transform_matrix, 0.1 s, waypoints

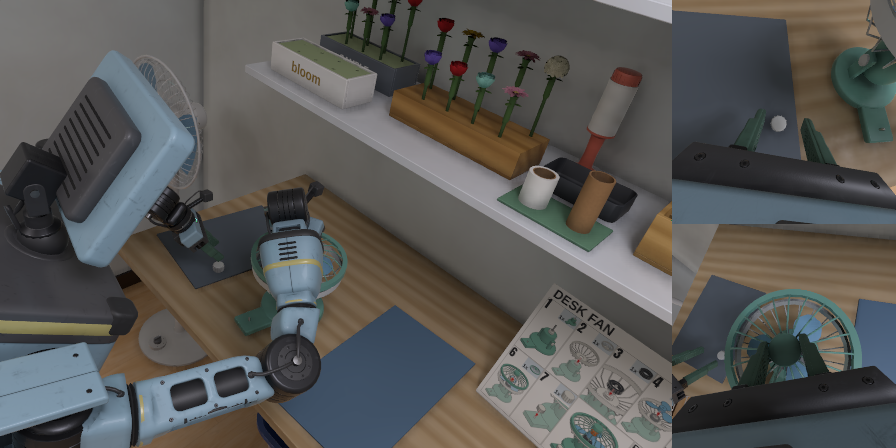R 636 30 218, 48 35 -80, 59 -80 0, 41. L 522 236 79, 62 -14 -78, -22 -97 0, 50. Base. Camera 55 -749 967, 53 62 -58, 81 -57 14
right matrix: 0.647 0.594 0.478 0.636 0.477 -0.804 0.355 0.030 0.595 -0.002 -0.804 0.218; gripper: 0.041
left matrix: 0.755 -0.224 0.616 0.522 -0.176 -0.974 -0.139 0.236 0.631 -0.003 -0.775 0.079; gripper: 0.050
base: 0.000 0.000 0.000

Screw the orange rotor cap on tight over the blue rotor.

right matrix: 0.647 0.594 0.478 0.637 0.477 -0.804 0.355 0.030 0.595 -0.002 -0.804 0.217; gripper: 0.032
left matrix: 0.757 -0.223 0.614 0.522 -0.174 -0.975 -0.140 0.237 0.630 -0.001 -0.777 0.075
